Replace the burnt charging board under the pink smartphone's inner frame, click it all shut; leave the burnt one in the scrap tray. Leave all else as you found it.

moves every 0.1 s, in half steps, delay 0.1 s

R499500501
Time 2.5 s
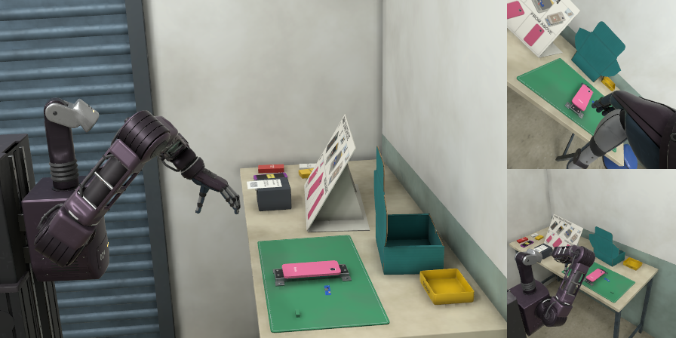C518 R471669683500600500600500499080t513490603i518589604m503590605r489590602l476588586e439601619

hold
Ri501500500r500491501l500498501
Rm501500500r500464495l502480506
Ri502500500m502500500r502446473l505455497
Rr502455456l506448474
Rl504465460
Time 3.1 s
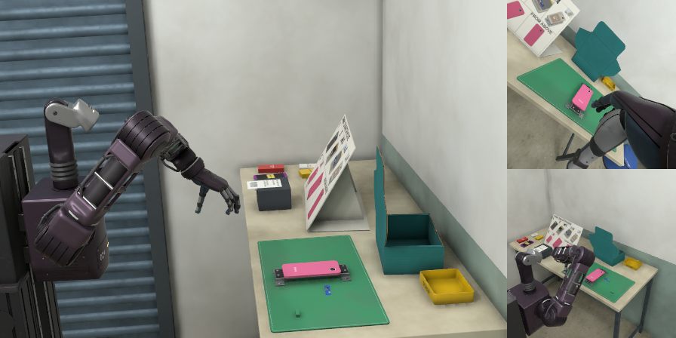C518 R471669683500600500600500499080t513490603i519589604m505590605r490544589l479556590e439601619

hold
Rl500499486
Rr500500498l501500498
R499496501r500501497l500500498
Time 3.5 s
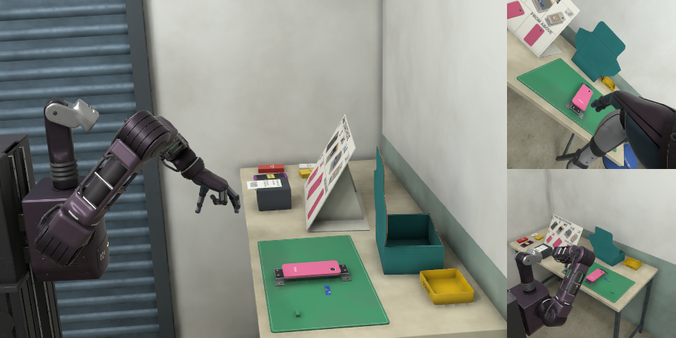C518 R471669683500600500600500499080t513489603i520589604m505590605r491533559l482532552e439601619

R499488501r500501497l501500498e500488500
R499476501e500474500
R499464501l500500499e500462500
R499456501r500500499e499458499
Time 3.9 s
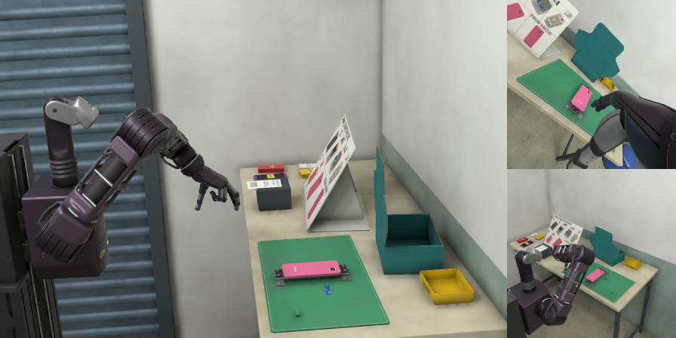C518 R471666683500600500600500499080t513489603i520589604m505590605r491534556l483532551e439596619

R500446500e497456497
R500448500e497456497
R499456501e500458500
R499460501e501458501
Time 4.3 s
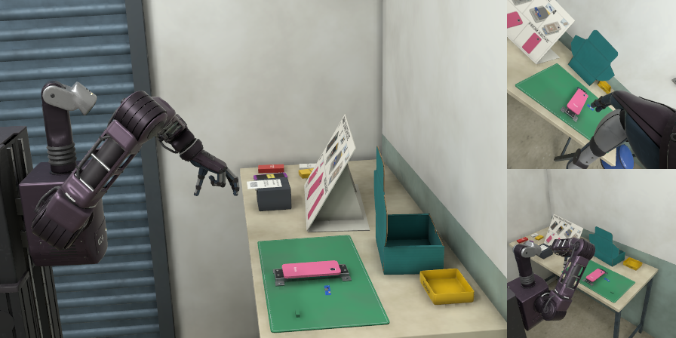C518 R471655683500600500600500499080t513489603i520589604m505590605r491534556l482532550e439587619

R499458501e501458501
R499456501e500458500
R499460501e501460501
R499460501e501458501
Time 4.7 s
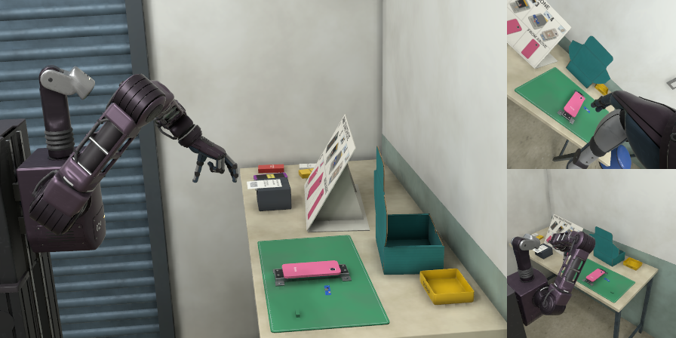C518 R471646683500600500600500499080t513489603i520589604m505590605r491534556l482532550e439578619

R500456503e500456500
R500454503e500456500
R499456501e500456500
R499458501e500456500
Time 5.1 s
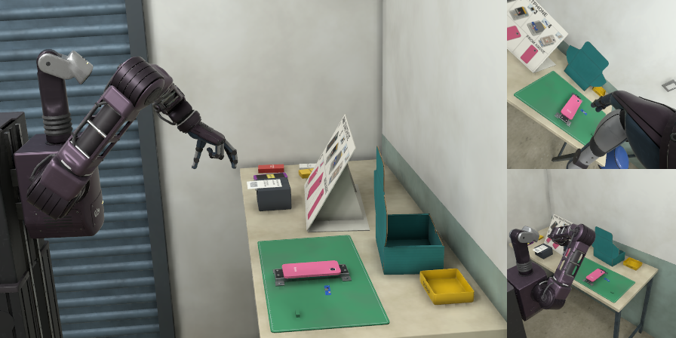C518 R471637683500600500600500499080t513489603i520589604m505590605r491534556l482532550e439569619

R499458501e500458500
R499458501e500458500
R499460501e500458500
R499470501e503460503
